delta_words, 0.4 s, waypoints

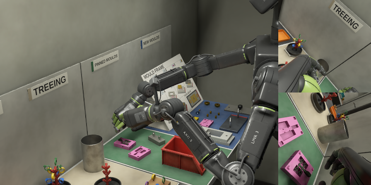R -118 776 1504, -44 87 21, -50 -5 -86, 17, tips 17 22 107, 18 65 108, 6 43 74, -10 40 66, -22 39 59. L -55 579 1254, -19 37 91, 93 -21 28, 28, tips 15 -17 124, 15 -75 125, 6 -44 73, -10 -40 65, -22 -39 59. Base. Camera 847, -1 37 93, 100 4 0

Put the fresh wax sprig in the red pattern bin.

R left 6 down 20 away 1 tipaway 0 close 8t501507499i501495498m500500500r500500500l500500500 L right 0 tipaway 0 close 8t500497500i500502500m500500501r500500501l501499500 B500500500
